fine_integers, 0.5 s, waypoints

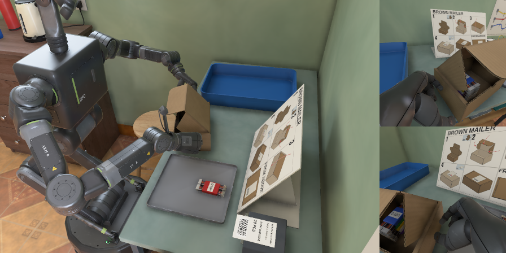R 493 7 860, -18 64 -75, 96 27 0, 9, tips 15 30 125, 16 63 126, 6 44 74, -10 40 66, -21 39 60. L 389 261 858, 5 -64 -77, -100 0 -6, 40, tips 15 -9 124, 15 -85 125, 6 -43 74, -10 -40 66, -22 -39 60. Base. Camera 770 -780 1617, -26 73 -63, 95 30 -5
49339,725,85958,-15068,-19981,-5751,865,1491,3001,12475,1554,6343,12587,627,4388,7385,-989,4013,6603,-2110,3866,5980,38877,26080,85847,18150,-18609,7246,4017,1520,-893,12447,1479,-8484,12517,624,-4337,7427,-955,-4041,6606,-2155,-3914,5967,0,0,0

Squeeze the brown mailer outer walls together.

49009,2006,85983,-15573,-19696,-5897,802,1480,2994,12474,1543,6348,12588,619,4394,7347,-1001,4004,6513,-2076,3870,5991,39994,25171,85837,17707,-18921,7106,3994,1495,-904,12444,1483,-8490,12515,625,-4338,7438,-955,-4041,6611,-2120,-3917,5890,-3,3,-1
